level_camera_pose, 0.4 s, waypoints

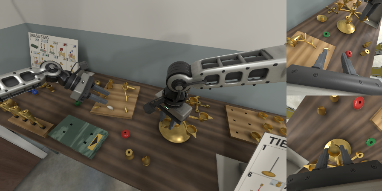R 89 384 241, 0 100 0, -65 0 76, 33. L -167 371 359, 75 66 4, 5 0 -100, 42. Base. Head 8 45. Camera 529, 0 71 71, 100 0 0
R522596310500600500435500576033 L458593340575566504505500400042 B500500500 E500500

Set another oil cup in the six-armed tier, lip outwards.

R522596310500600500435500576063
